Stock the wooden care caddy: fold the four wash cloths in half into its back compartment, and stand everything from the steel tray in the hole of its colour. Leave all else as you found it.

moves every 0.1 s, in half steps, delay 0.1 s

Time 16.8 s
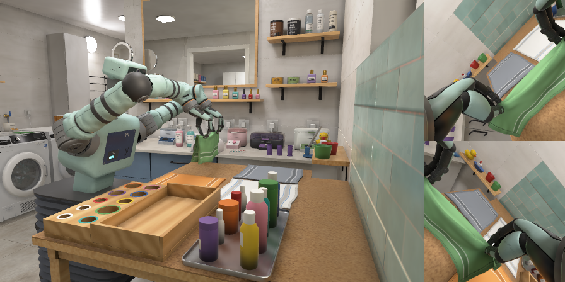C508 R491537542499600500596501472000t515534603i518548606m504545604e440491479 L503537584500600499404500527001t514466603i518452606m502454605e458503662

hold
hold
hold
hold
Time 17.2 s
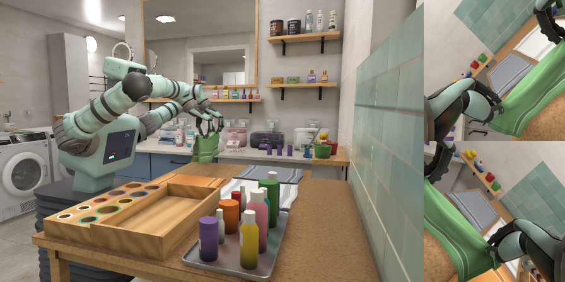C508 R491537542499600500596501472000t515534603i518548606m504545604e440491479 L503537584500600499404500527001t514466603i518452606m502454605e458503662

hold
hold
hold
hold
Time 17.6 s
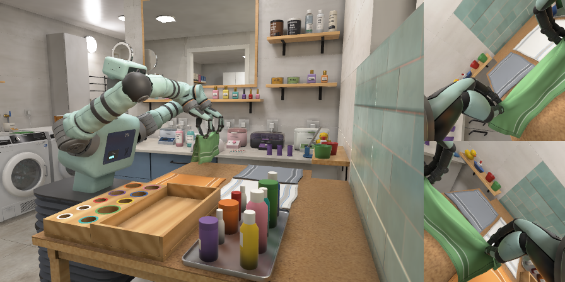C508 R491537542499600500596501472000t515534603i518548606m504545604e440491479 L503537584500600499404500527001t514466603i518452606m502454605e458503662

hold
hold
hold
hold
B500498500
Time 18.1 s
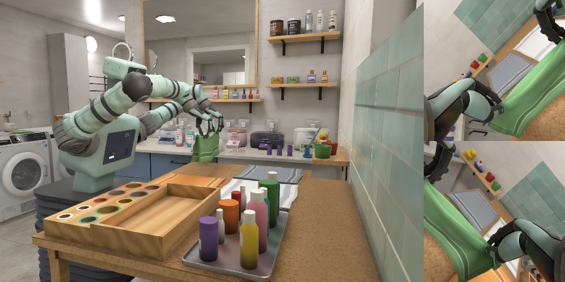C508 R491537542499600500596501472000t515534603i518548606m504545604e440491479 L503537584500600499404500527001t514466603i518452606m502454605e458503662

B501489500
B501476500
L495494488502500500500 B502462500
B502451499
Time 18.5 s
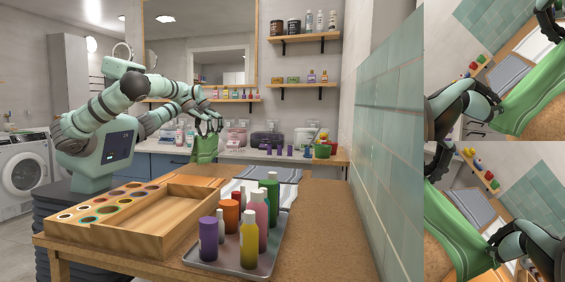C508 R489537534499600499596501472000t515534603i518548606m504545604e438491468 L501537576500600499404500527001t514466603i518452606m502454605e456503652

B503445499
B503442499
B503443500
B502448500
